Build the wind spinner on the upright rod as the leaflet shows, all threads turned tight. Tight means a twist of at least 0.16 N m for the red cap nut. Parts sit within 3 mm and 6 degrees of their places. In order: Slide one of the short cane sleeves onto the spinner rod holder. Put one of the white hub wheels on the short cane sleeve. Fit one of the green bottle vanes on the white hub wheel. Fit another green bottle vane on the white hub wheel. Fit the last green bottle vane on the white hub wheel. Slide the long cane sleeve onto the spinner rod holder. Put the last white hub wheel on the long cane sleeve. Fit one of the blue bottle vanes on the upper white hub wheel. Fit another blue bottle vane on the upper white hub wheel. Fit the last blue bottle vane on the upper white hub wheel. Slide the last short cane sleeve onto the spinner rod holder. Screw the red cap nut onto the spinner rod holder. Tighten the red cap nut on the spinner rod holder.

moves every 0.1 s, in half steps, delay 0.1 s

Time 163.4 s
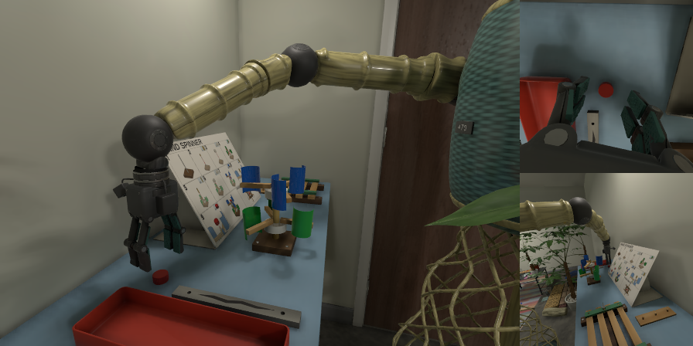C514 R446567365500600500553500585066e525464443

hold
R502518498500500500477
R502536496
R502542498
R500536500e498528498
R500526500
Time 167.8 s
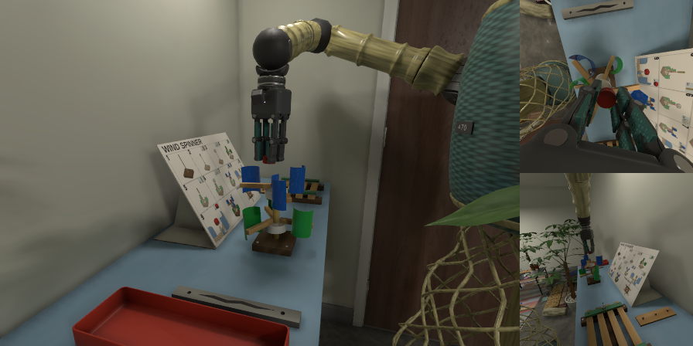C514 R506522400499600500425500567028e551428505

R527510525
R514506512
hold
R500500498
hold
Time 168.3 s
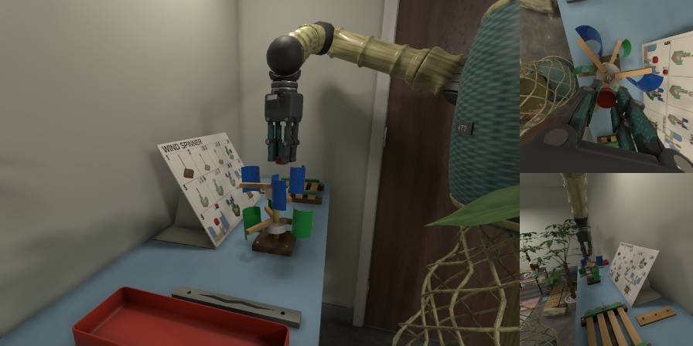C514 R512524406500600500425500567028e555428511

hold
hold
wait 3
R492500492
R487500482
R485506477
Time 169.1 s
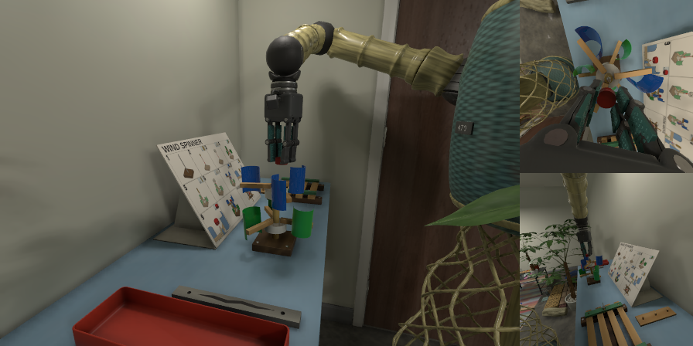C514 R512524406500600500425500567028e555428511

R487514482
R492518490
R498518496
R500514500
R500508500
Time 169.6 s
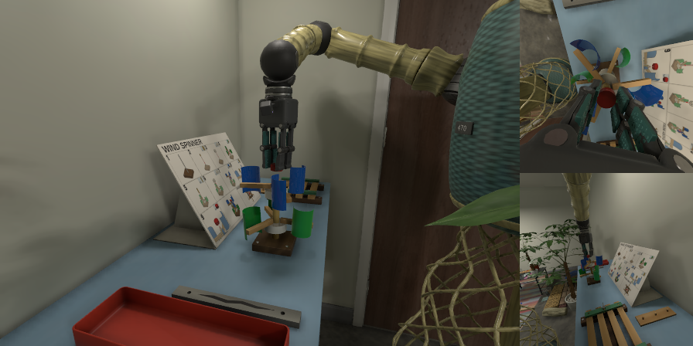C514 R509527402500600500425500567028e551430506

R500506498e496510502
R500508498
R500510500
R500510500
hold
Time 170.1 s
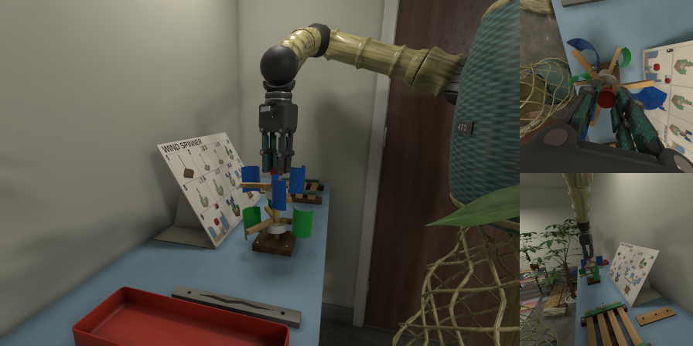C514 R509530402500600500425500567028e550432506

hold
hold
R502502500
R502504500500508500500
R500504500500542500500
R502502500500580500500e502480490
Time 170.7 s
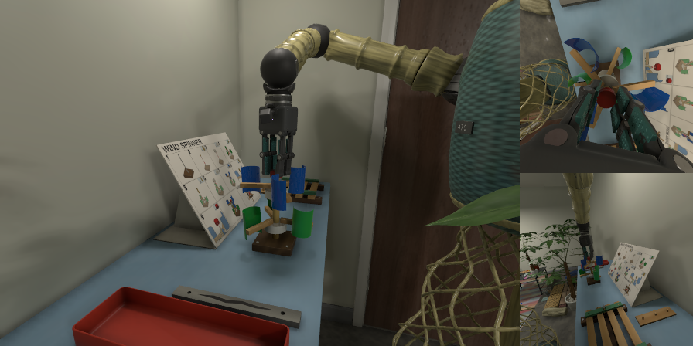C514 R509531402500600500427500568028e550432506

R502502500498600498500
R502502500498604498500e506472488
R502502500498602498500
R502502500498604498500e507470484
R502502500498604498500
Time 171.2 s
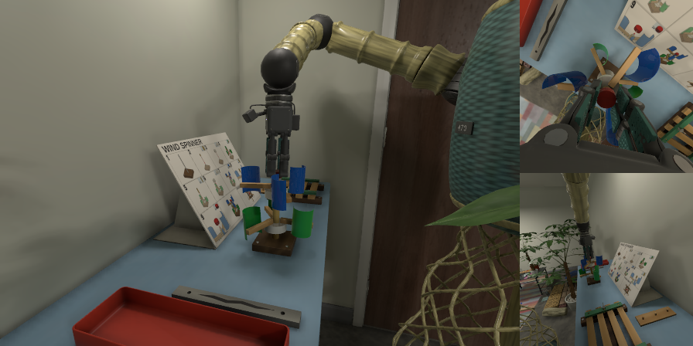C514 R509531402499600500506500600028e551424502

R502502500496604498500e507468482
R502502500496606498500
R502502500498606498500e509464476
R502502500498608498500
R502502500498608498500e511460468
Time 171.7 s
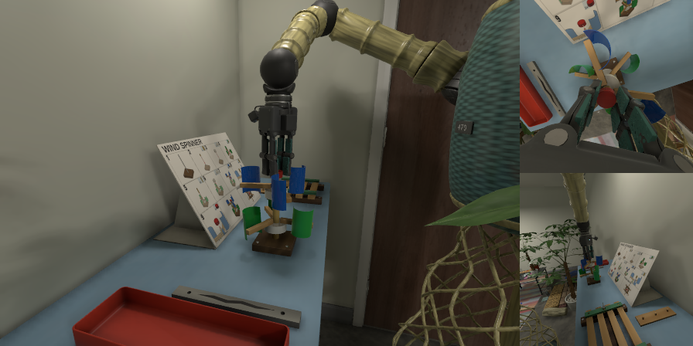C514 R508531402500600500587500550028e553415496

R502502500498608498500
R502502500498610498500e511456460
R502502500498610498500
R502502500498612498500e514452448
R502504500498612496500
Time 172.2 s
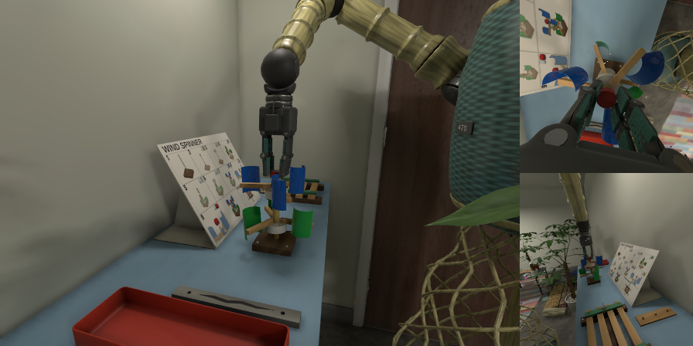C514 R508531402499600500587501452028e557402485

R502504500498612496500e516454439
R502504500498616498500
R502504500498618498500e521452425
R502504500498618498500
R502504500498618498500e523458415
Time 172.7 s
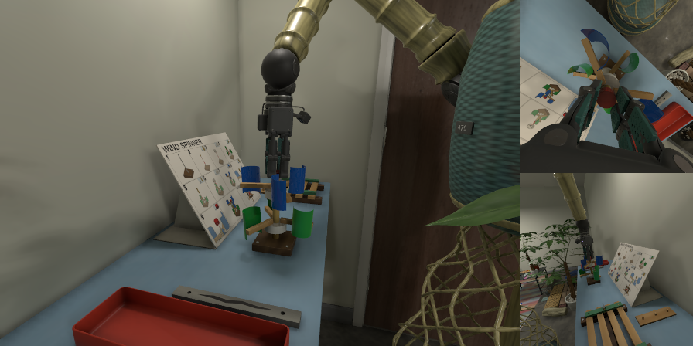C514 R508531402499600500498500400028e562388467

R502504500498618498500
R502504500498618498500
R502506502498618498500e525474409
R502506502500618500500e523480411
R502506502500618500500
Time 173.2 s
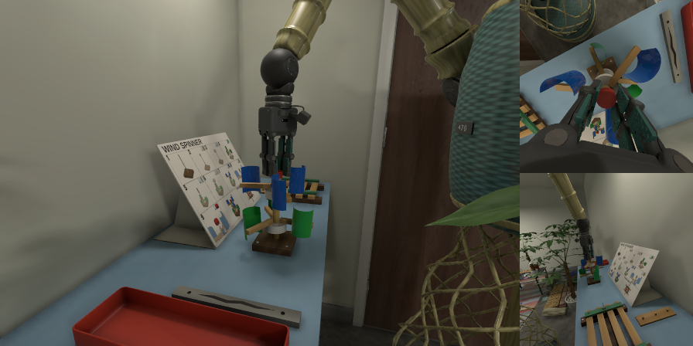C514 R508531402500600499409500458028e569378444

R502506502500614500500
R502506504500604500500
R502506504500596498500e514500434
R502506504500592498500e503502472
R502506504498590498500e498502490
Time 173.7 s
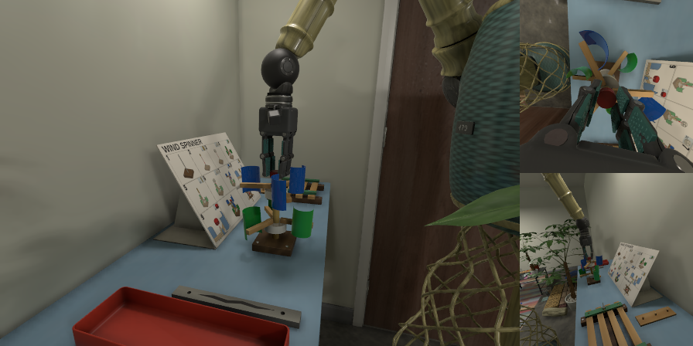C514 R508531401500600500417500555028e575375422

R502506504498582500500e498502496
R502506504500550500500
hold
hold
R502506504500500500510
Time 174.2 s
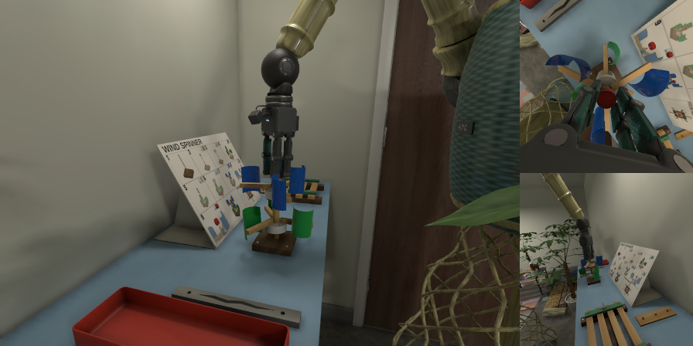C514 R508531401500600500459500591028e576375420

hold
hold
hold
hold
R500498498500470500500
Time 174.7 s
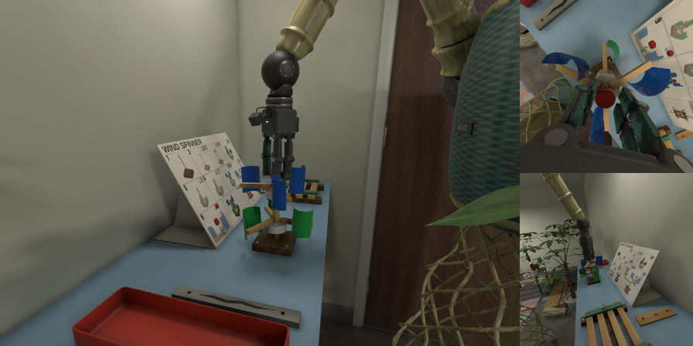C514 R509532402500600500459500591038e575375420

R500500498502424500500e482504559
R500500500502394500500
R500500500502388500500
R500498498502386500500e473516591
R500498496500388500500
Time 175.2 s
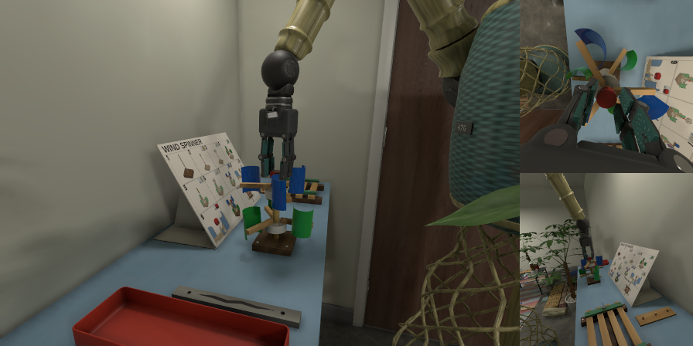C514 R509532402500600500410500543038e571377435

R500500500500388500500
R500500502502388500500e475532587
R500498498502386500500
R500500498502386500500e475544589
R500500500500388502500
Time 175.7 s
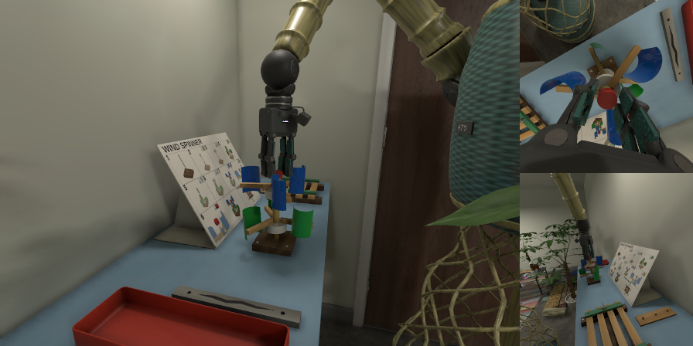C514 R509532402500600500420500440038e564384459

R500500500500388502500e477548579
R502500498502388502500e475552573
R502500498502386500500
R500500500502388500500e482552559
R500500500502390502500e484552555
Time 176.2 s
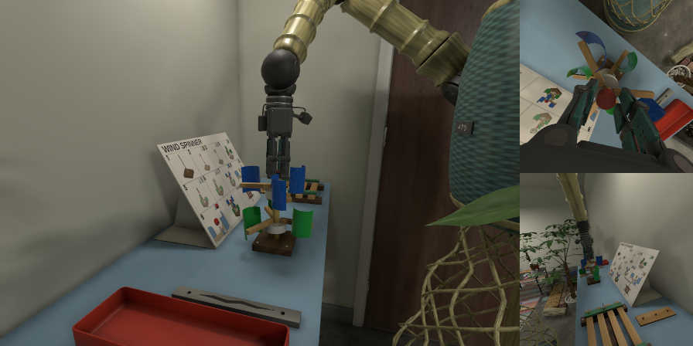C514 R509532402500600500514500401038e558398480

R500500500502394502500
R500500498502394502500e487548542
R500500498502392502500
R500500500502390500500e489546538
R500500500502392500500
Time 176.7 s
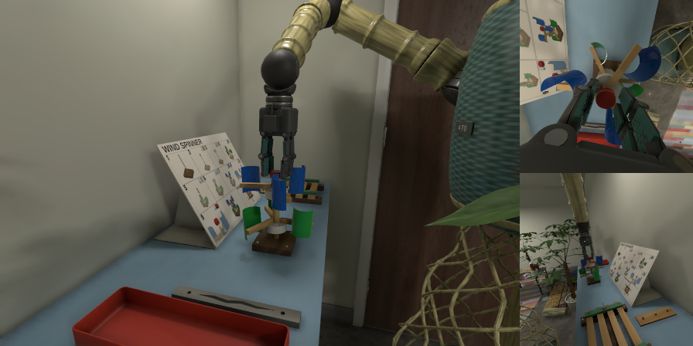C514 R509532402500600500592501461038e554411493

R500500500500396502500e493538530
R502500498502398502500e491540528
R502500498502396502500
R500500500502396502500e493536520
R500500500502398500500
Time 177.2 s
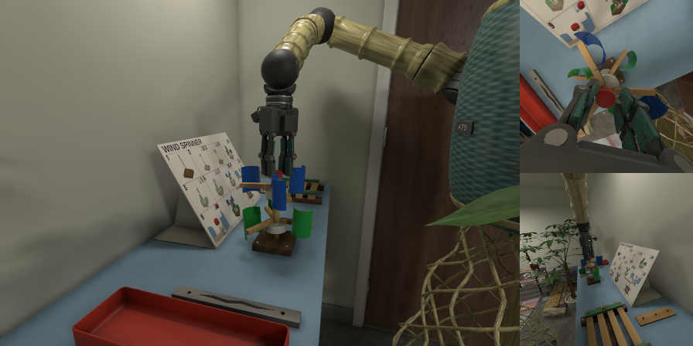C514 R509532402500600500582500557038e552422501

R500500500502398500500e493534518
R500500498502396502500
R500500498500396502500e495530516
R500500500502398502500e495532516
R500500500502398502500
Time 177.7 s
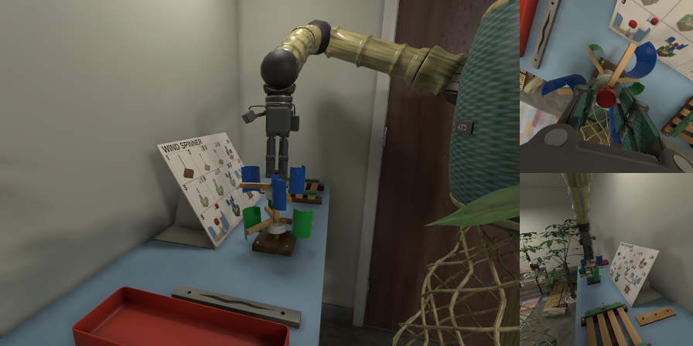C514 R509532402500600500498500600038e550430505

R500500500502398500500e498526514
R500500498502396502500
R500500498502406502462e498524512
R500500500500444500500
R500500500500482500500
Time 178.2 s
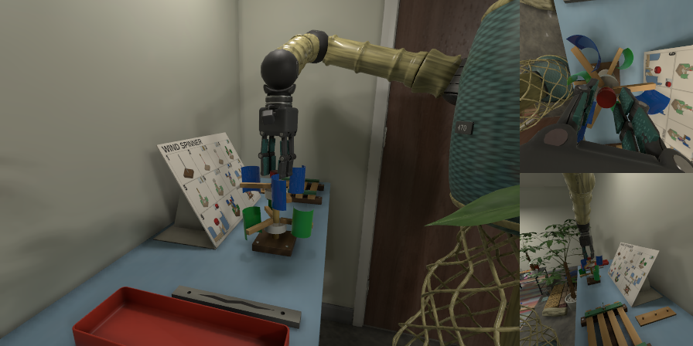C514 R509532402500600500417500556033e549437508

hold
R500500500500510500500
R500500500500548498500
R500502500500586498500e502480492
R500502500498602498500
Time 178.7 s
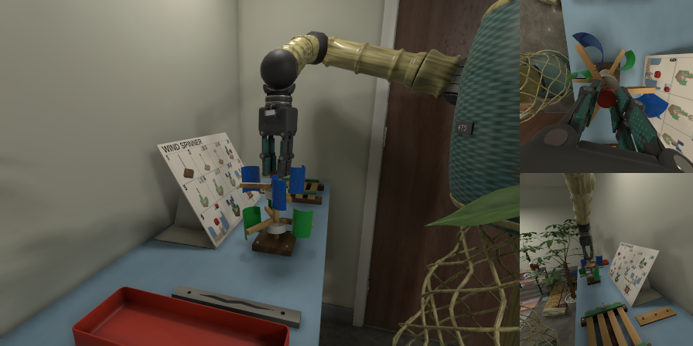C514 R509532402500600500422500562028e549437508

R500502500498604498500e504478494
R500502500498606498500
R500502500498606498500e504476490
R500502500496604498500
R500502500496602498500e506472490
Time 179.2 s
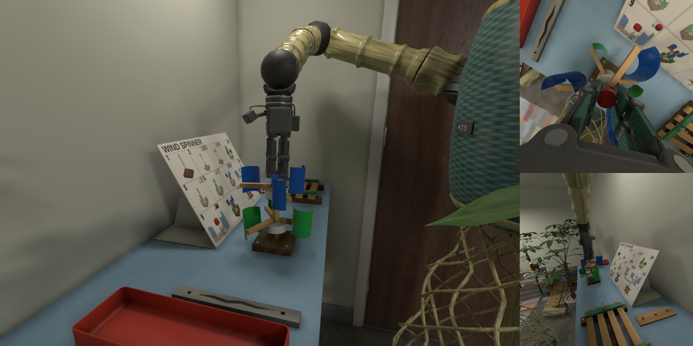C514 R509532402500600501508499600028e550430505

R500502500498604498500e504472486
R500502500498604500500
R502502502498604500500e509468484
R502502502498604498500
R502502502498604498500e507466480
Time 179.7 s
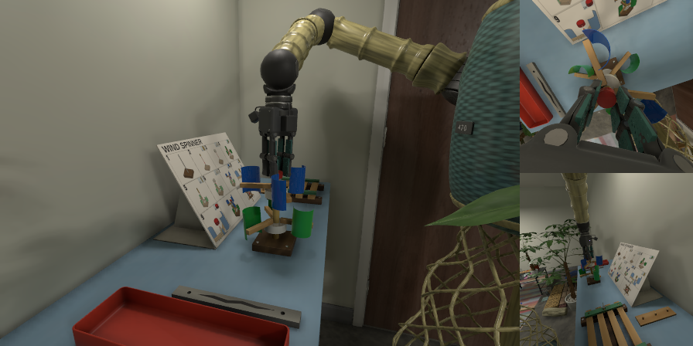C514 R509532402500600500587500549028e552421500

R502502500498604498500
R502502500498606498500e509460472
R502502500498608498500
R502502500498610498500e511458464
R502502500498608498500
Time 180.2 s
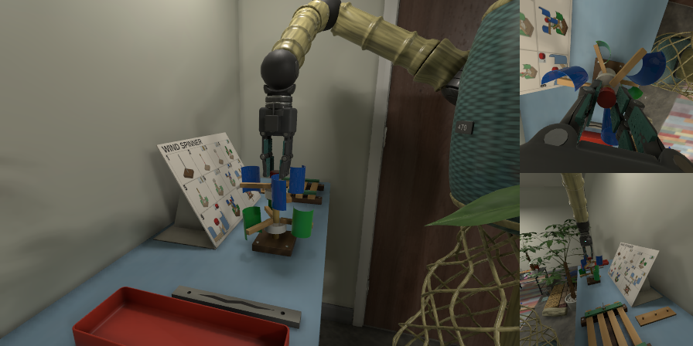C514 R508532402499600500588500453028e554410493

R502502500498608496500e511456456
R502502500498608496500e512456454
R502502500498612498500
R502502500498614498500e518452441
R502504500498614498500
